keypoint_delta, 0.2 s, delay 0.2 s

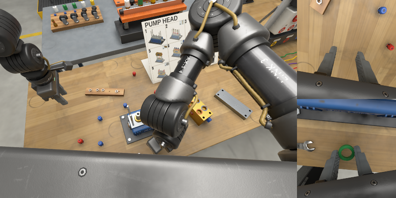R 45 559 122, -6 100 6, 78 1 62, 30. L -342 482 283, 0 100 0, 35 0 -94, 39. Base. Head 3 60. Camera 622, 0 87 50, 100 0 0

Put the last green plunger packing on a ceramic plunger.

R467422545526500504463500479 L500500500499500504502500496 B500500500
